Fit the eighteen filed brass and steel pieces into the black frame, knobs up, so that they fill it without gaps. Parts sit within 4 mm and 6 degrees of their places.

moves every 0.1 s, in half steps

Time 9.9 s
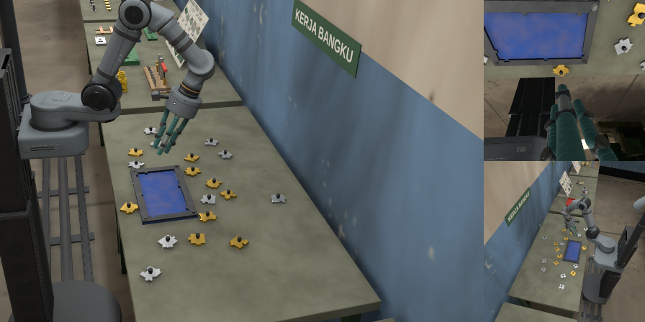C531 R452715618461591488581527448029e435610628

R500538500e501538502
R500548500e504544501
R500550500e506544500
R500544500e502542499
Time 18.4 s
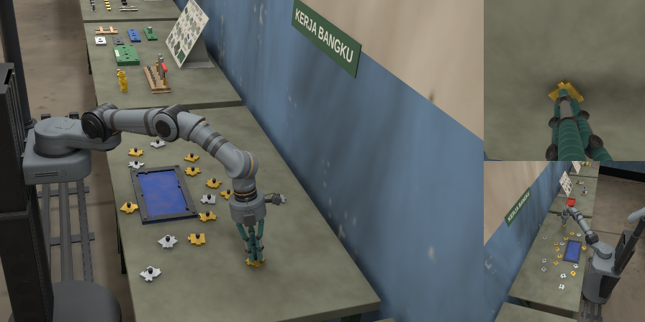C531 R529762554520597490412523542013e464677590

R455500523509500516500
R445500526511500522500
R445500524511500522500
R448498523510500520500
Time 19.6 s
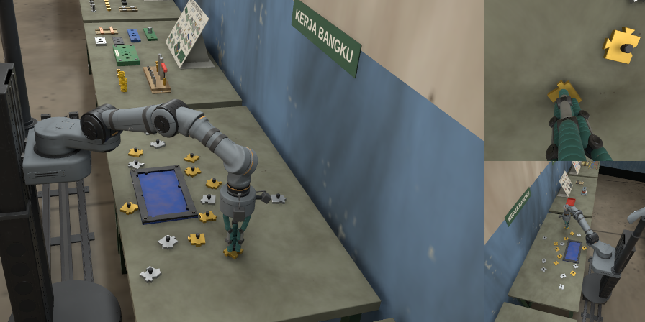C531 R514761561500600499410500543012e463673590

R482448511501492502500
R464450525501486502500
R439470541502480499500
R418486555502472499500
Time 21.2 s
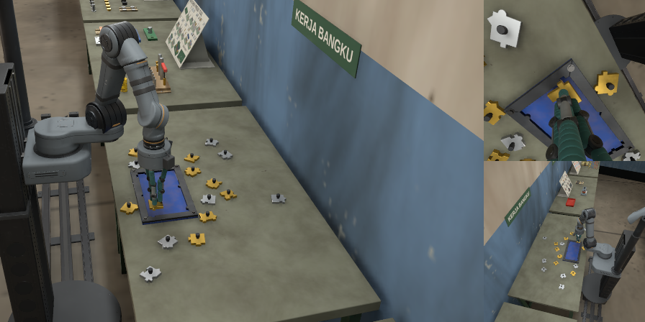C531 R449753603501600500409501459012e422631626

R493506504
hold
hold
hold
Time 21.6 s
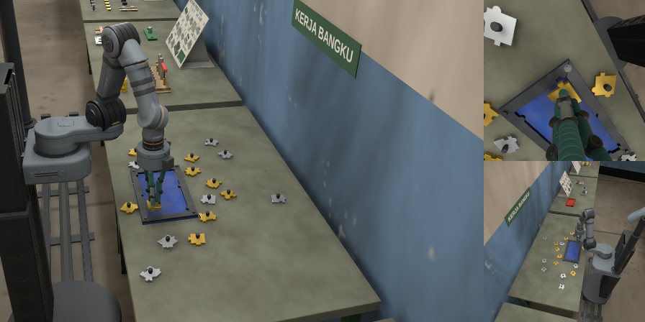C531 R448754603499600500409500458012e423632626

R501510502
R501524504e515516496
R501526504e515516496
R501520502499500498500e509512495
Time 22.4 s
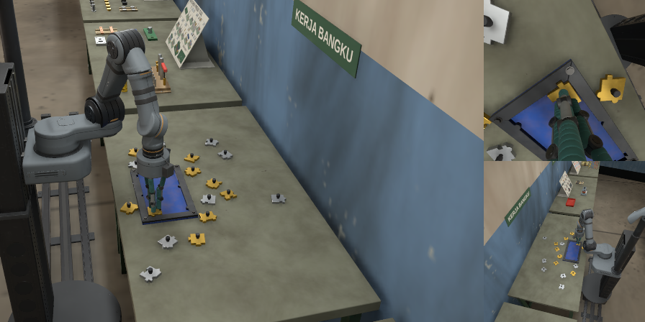C531 R448761604500600500409500458012e427636624

R499500498
hold
R499500498500500500517
hold
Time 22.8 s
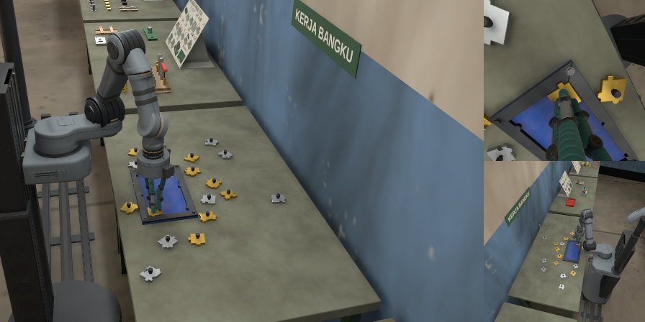C531 R448761604500600500409500457012e427636624

hold
hold
hold
hold
R498498501
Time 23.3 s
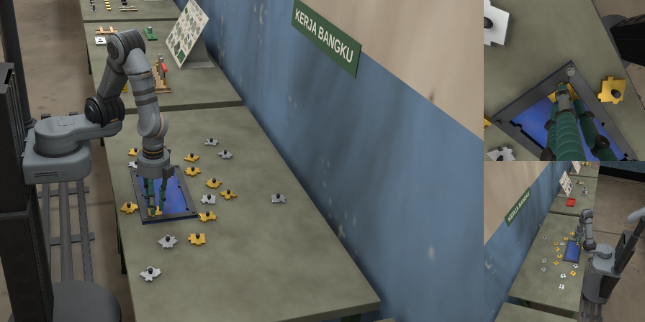C531 R448761604500600500409500458029e427636624

R499484502
R498472507500498500500e477490528
R488470531500494500500e466488549
R475476564500488500500e457486569
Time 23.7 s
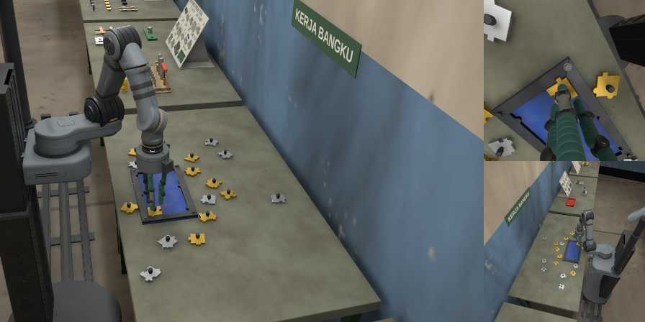C531 R447757607500600500410501456029e422634630

R465486589498482501500e454490580
R459496603499478502500e450492585
R455498611501474502500e441496586
R452500616501472502500
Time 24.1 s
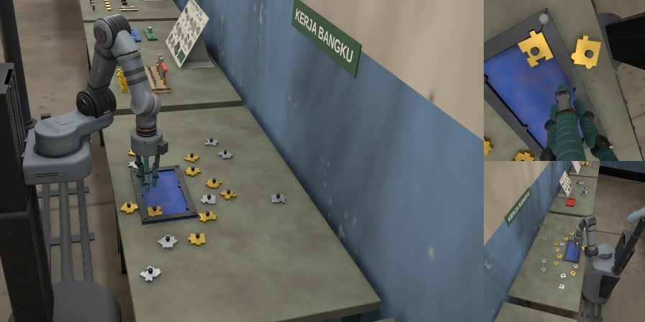C531 R439755628500600500419500442029e411632648

R451500618500470500500
R453500620500468500500
R453500618501470502500
R454500613502474501500
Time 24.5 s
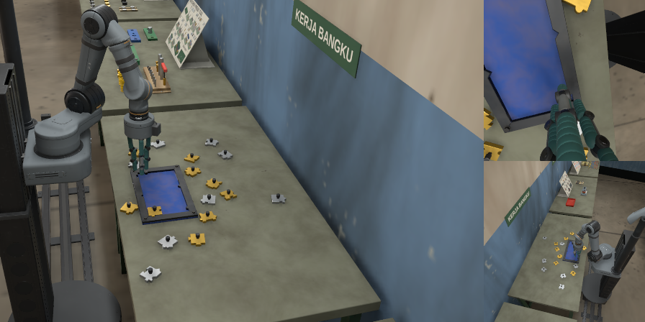C531 R429755654501600499434499425029e398631663

R459504601502478501500
R468508584502484501500
R479514558502488501500
R489518532
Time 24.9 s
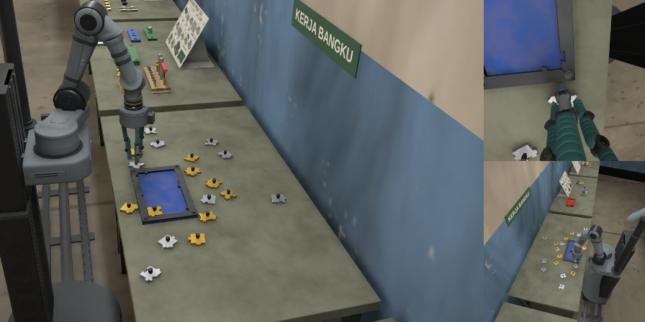C531 R421756673500600499445499417029e391631671

R496512514502498499500
R501504504
hold
hold
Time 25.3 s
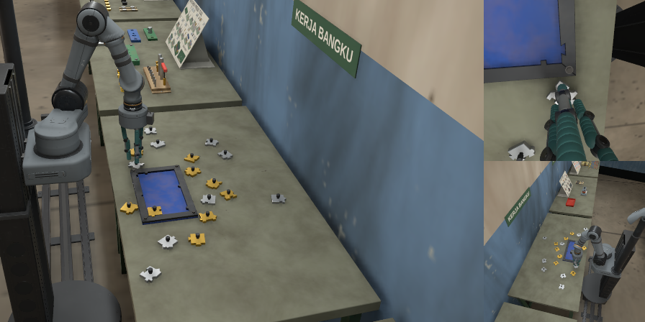C531 R420758674501600499445500416029e392632672

hold
R500502506
R499506513e498506507
R501510510e500512506
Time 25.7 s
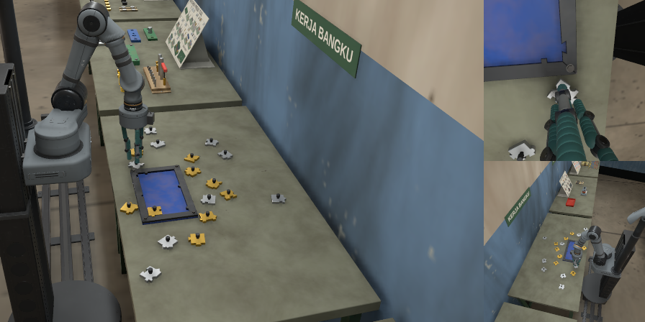C531 R420759676500600500445500416029e392633673

R499512502501500502491
R500516500
R502520499
R500514500
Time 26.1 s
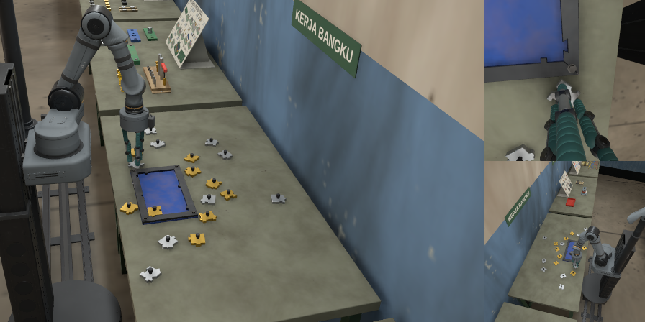C531 R420762676499600500445500416029e395635673

hold
hold
R500500500499498498478
R500500500
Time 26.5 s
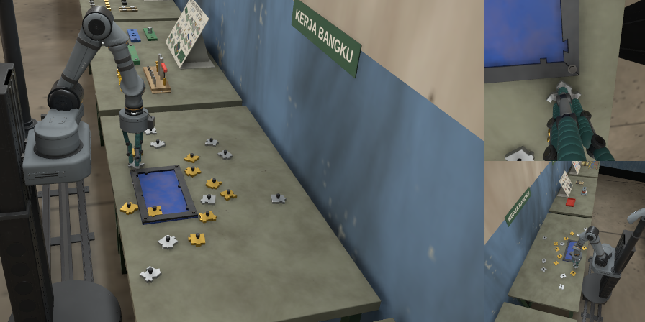C531 R420763676500600500446500416017e395635673

R500500500500500500500
hold
hold
hold
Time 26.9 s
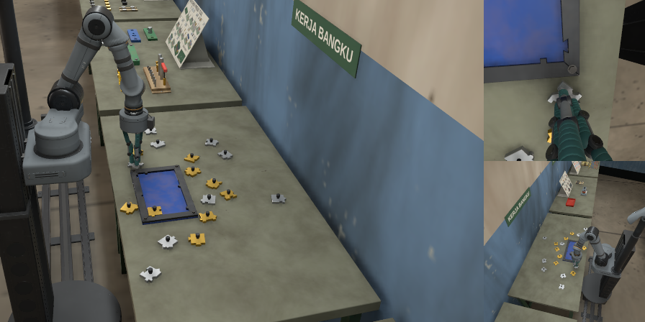C531 R420763676500600500446500416012e396635673

hold
hold
R500486500e477498498
R502472499500498500500
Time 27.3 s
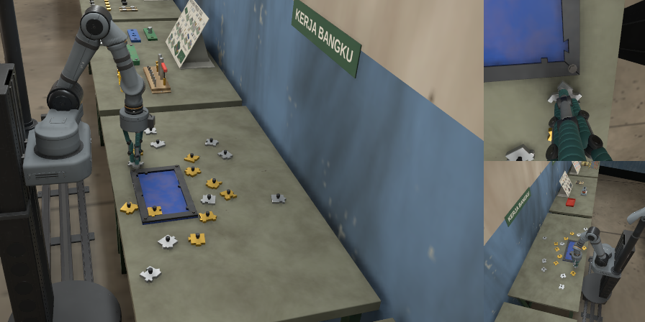C531 R421761676500600500446500416012e394635673

R505456490500486500500
R512446478500472500500
R525460457501452502500
R536480438501436502500e511504474
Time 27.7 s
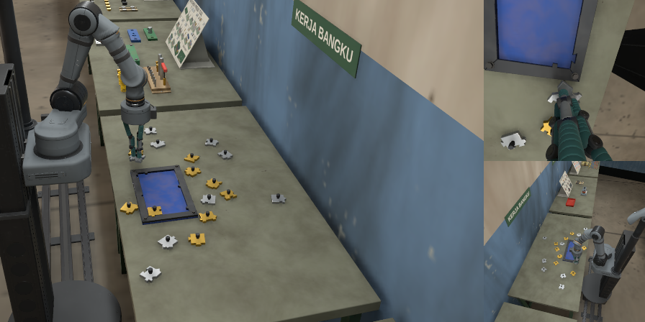C531 R423752671500600500465500406012e387631670

R542496430500432500500
R537504433499436498500
R526512453498454499500
R517514472498474501500
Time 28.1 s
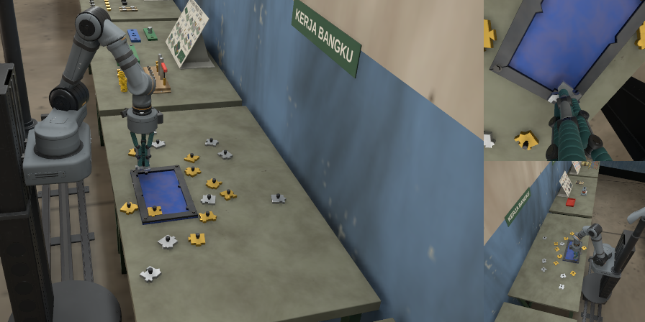C531 R431753658500600501509501400012e394633665

R507510488498488501500
hold
hold
hold
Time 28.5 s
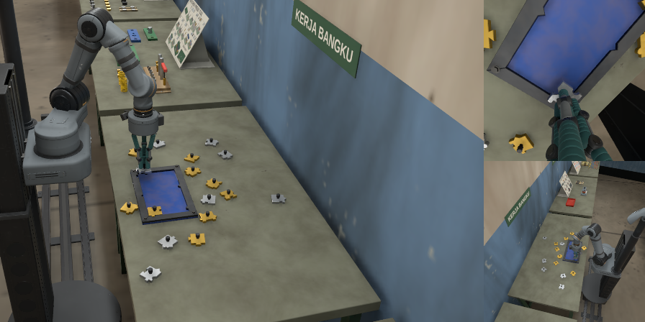C531 R432754656500600500514500401012e396634664

R499512502
R499524502502498499500
R501526502
R500522500
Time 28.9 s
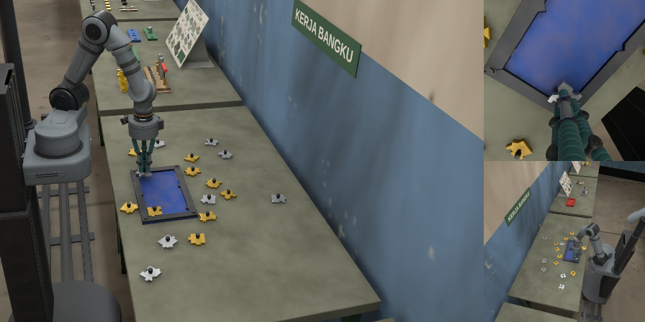C531 R432759657500600500515500401012e399636663

R500518500
R500516500
R500510500
hold
hold
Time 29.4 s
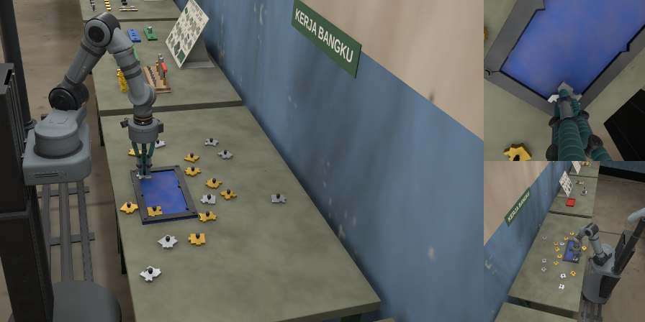C531 R432761657500600501515501401012e401637663

R500504500500500500517
hold
hold
hold
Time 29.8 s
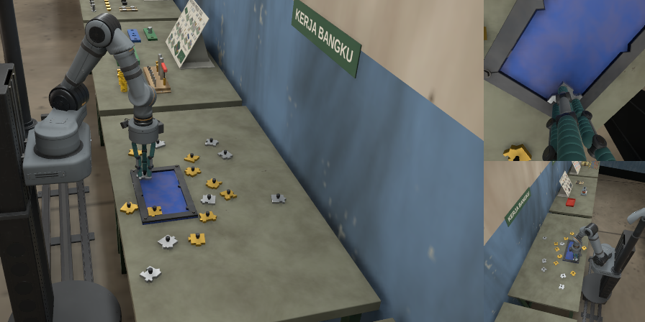C531 R432762657500600501515501401026e402638662

R500498500
hold
R502498499
R500486500
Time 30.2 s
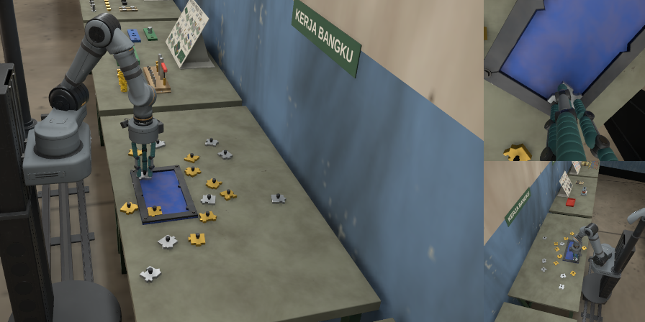C531 R432762657500600501515501401029e402637663

R499472504500498500500
R501468531500492500500
R503474562498484501500
R505484588498476501500
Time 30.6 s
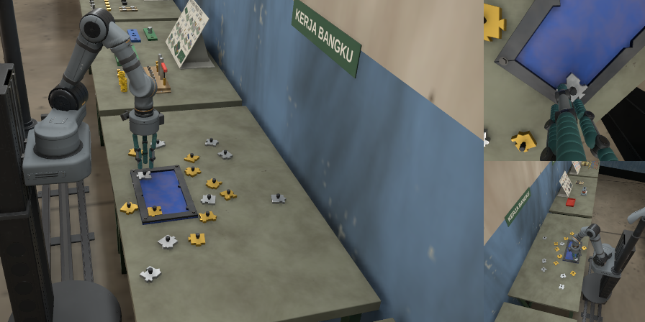C531 R432756661500600500519500402029e396635667

R505494605500470500500
R507500617502464499500
R506502623502460499500
R506500623502460499500e500520556
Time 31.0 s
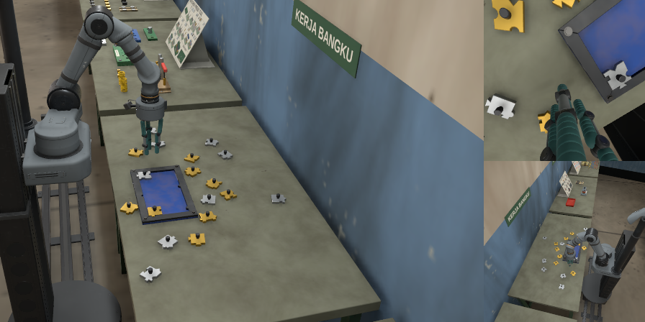C531 R433755688500600499545499411029e396637679

R507502619502462499500e502522556
R506504607504468501500e508522550
R505508590504474501500
R504516563502482499500
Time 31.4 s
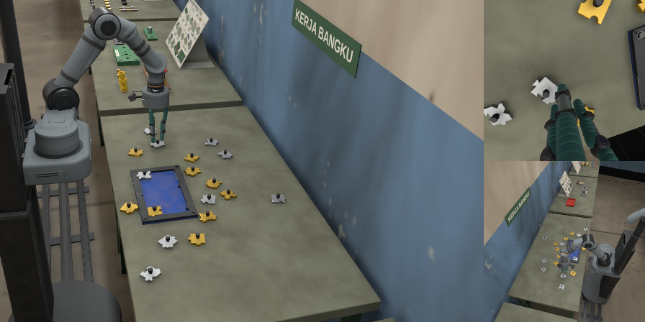C531 R434755709500600499564499423029e397641690

R504518534502490499500
R502512514
hold
hold
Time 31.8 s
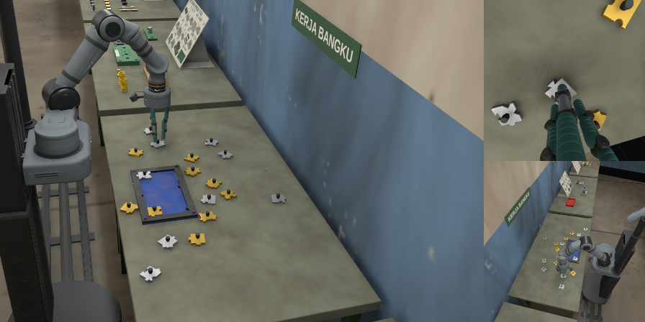C531 R435758716500600499569500427029e398644693

hold
R500502506
R501506510
R500510508
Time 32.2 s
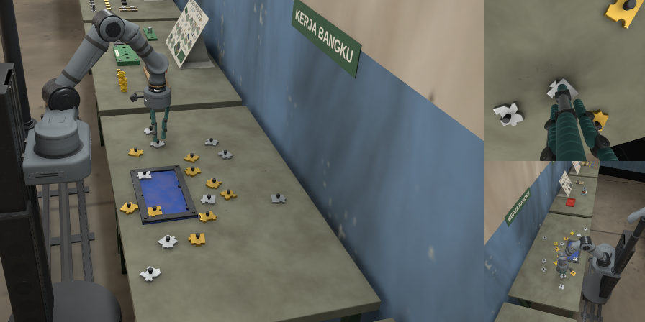C531 R434758717500600500569500427029e399644694

R501512502502500499492
R500516500
R499520498500500500500
R500514500
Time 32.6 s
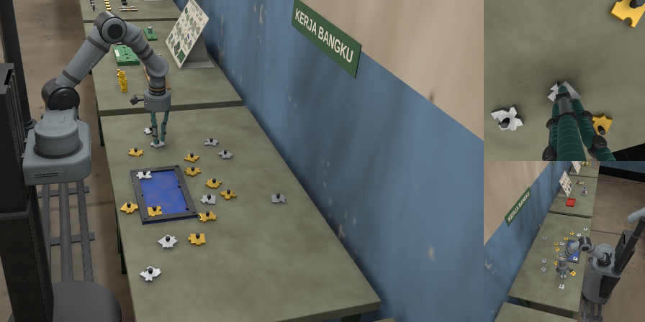C531 R434762717500600500569500427021e400646695

hold
hold
R499500498500500500479
R500500500
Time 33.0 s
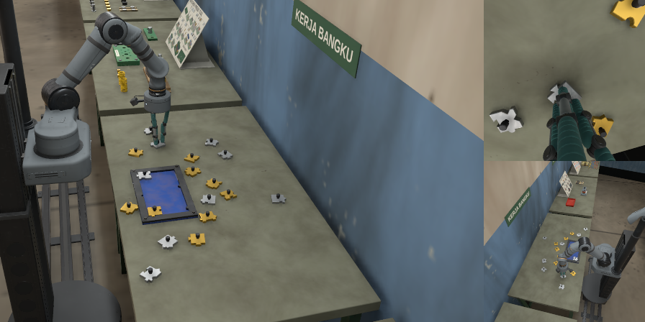C531 R435763717500600500569500428018e400646695

hold
hold
hold
hold
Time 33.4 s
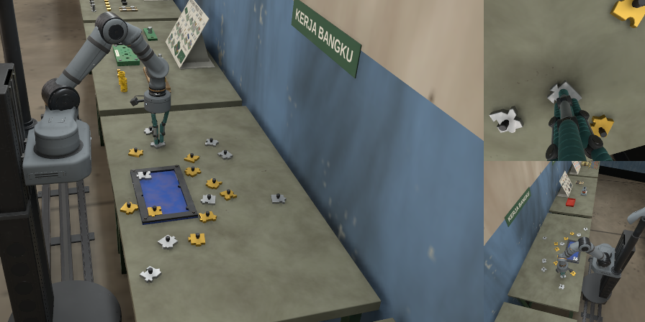C531 R435763718500600500569500428012e400646695

hold
hold
R500486500
R499472498
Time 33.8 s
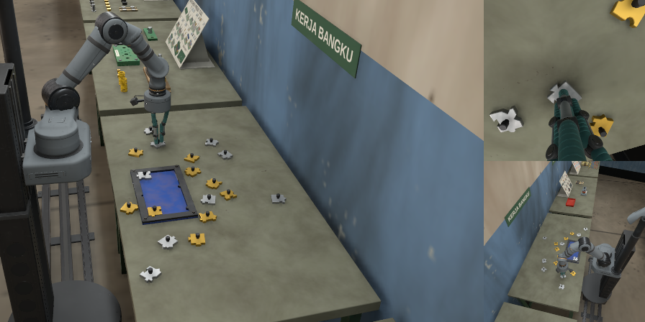C531 R435762718500600500569500428012e400646695

R500454485500508500500
R501446468500518500500
R506458440500530500500
R509480414500542500500
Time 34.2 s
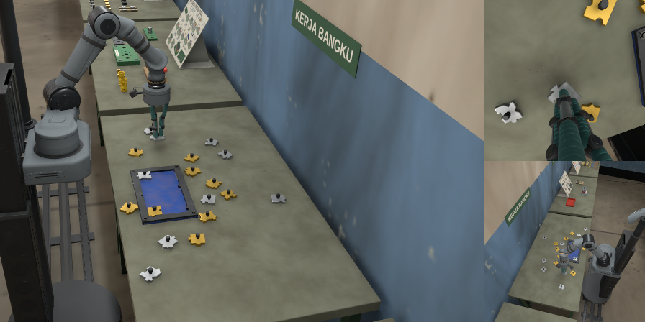C531 R435753713501600501562500422012e396640688

R512494397498554501500
R511498387499562502500
R511500380498568501500
R511500378498572501500
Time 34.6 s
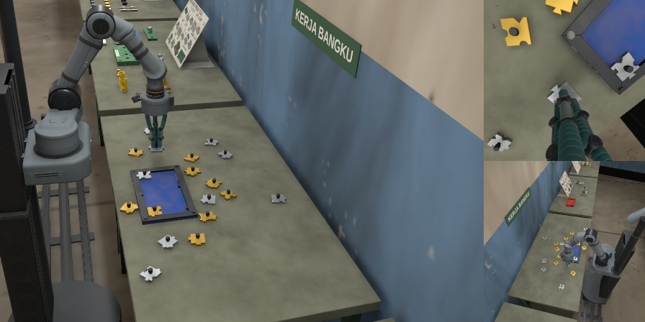C531 R438751686500600501518501402012e396636677

R511500380498574501500e509496452
R512500382498574501500e508502450
R512500382497574503500
R512498382496574501500
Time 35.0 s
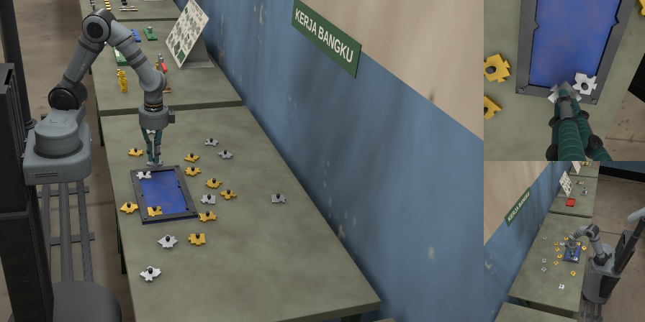C531 R440751664500600502470502405012e399636665

R513500380498574501500
R513500380498572501500
R512500382498566501500
R511500387498560501500
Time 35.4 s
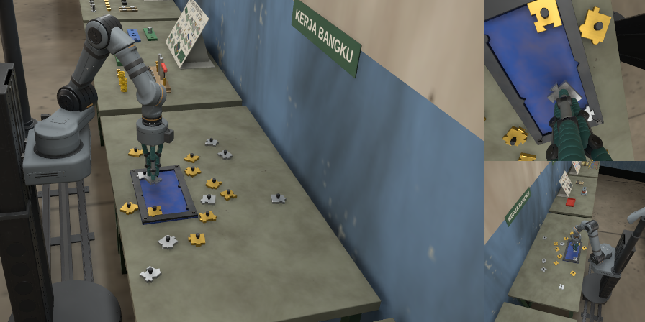C531 R443751635500600501421501439012e405636653

R510502399498550501500
R509506416498538501500
R506510442498526499500
R503512466498516499500
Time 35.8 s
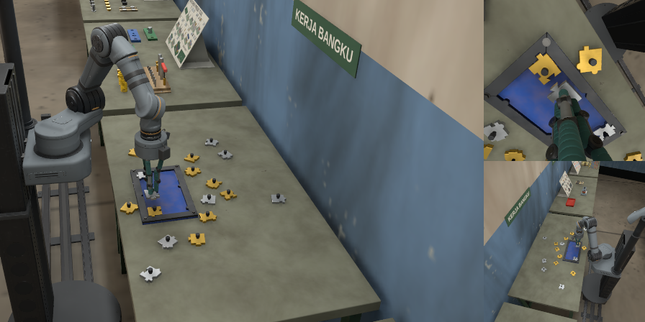C531 R445752617500600501407500464012e411639643

R502508485
hold
hold
hold
hold
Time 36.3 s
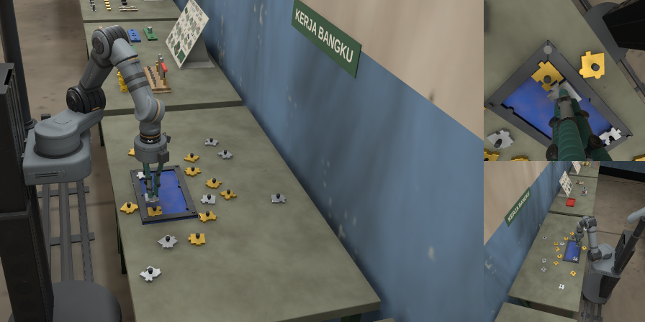C531 R445754614500600500405500469012e412639641

hold
R501504504500494500500
R502508506500490500500
R503514503
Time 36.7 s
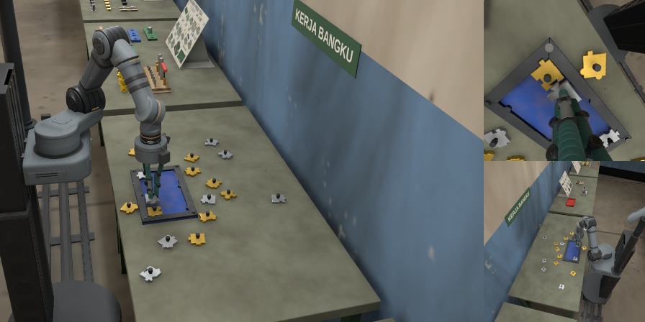C531 R445755615500600500407500464012e412640641

R502518501500498500500
R500520500
R498518501
R498516501
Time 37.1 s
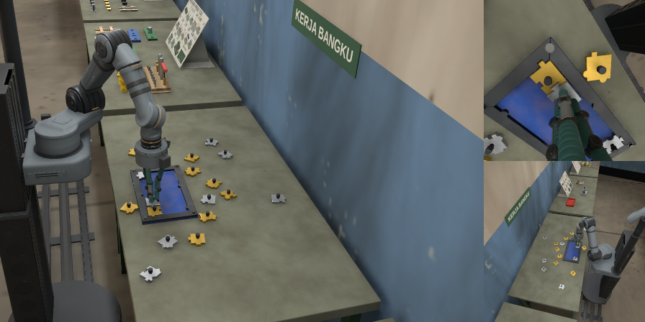C531 R445760615500600500407500464012e414642640

R498516501
hold
R499502498
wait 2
R499502498500500500517
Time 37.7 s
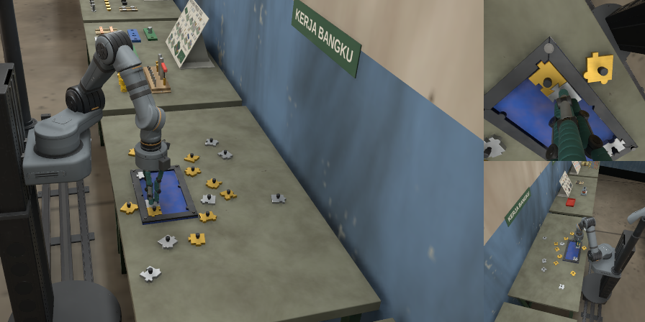C531 R445761615500600500407500464012e415643639

hold
hold
hold
hold
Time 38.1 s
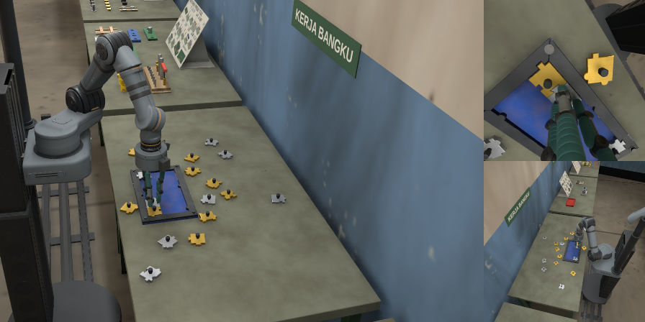C531 R445761615500600500407500464029e415643639

hold
R500492500
R500480500
R484472494500510500500
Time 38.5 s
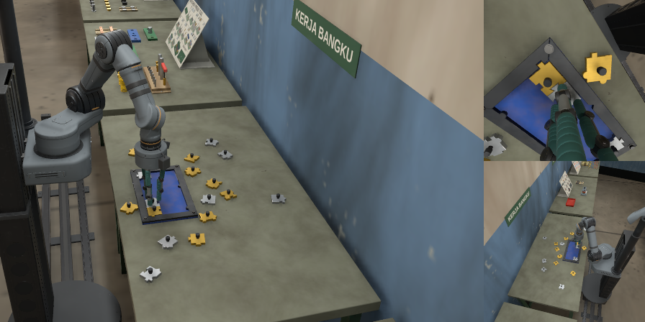C531 R445759615500600500407500464029e414642640

R456472486500530500500
R433480476500546500500e456484498
R421494473501554502500e455488494
R433508478501548502500e475492486
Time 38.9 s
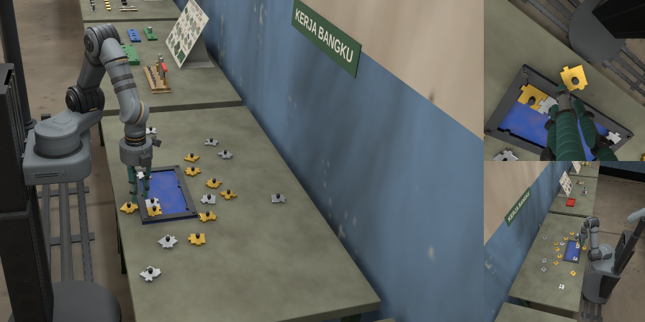C531 R432755610501600500400501494029e405638640

R459518487501532502500e497496482
R481518493499518502500
hold
hold
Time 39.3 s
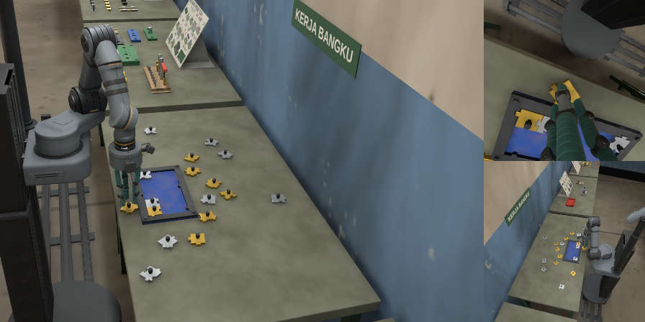C531 R427758608500600500401500510029e404638637

hold
R500500500
R501504502
R501512504
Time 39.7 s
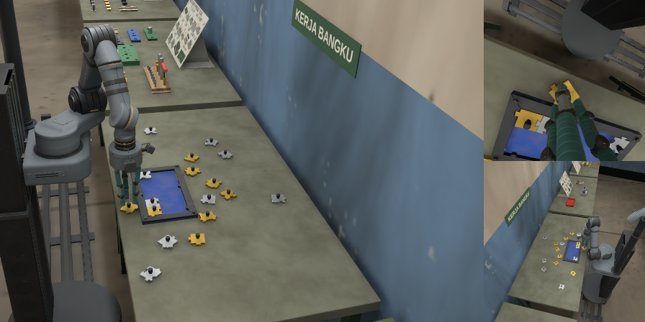C531 R426758608500600500400500510029e405638637

R502520506502500499492
R501522504
R500518500500500500500
hold
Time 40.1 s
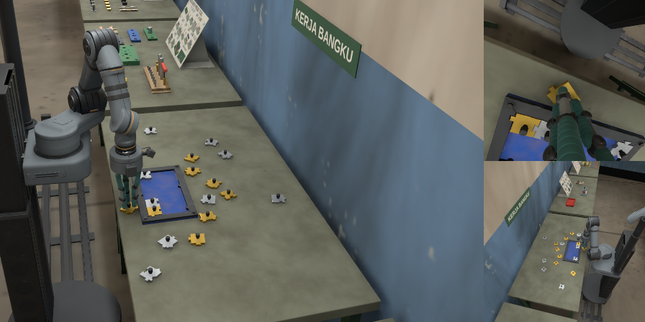C531 R427763609500600500400500510021e407640635

hold
hold
R500500500500500500479
hold
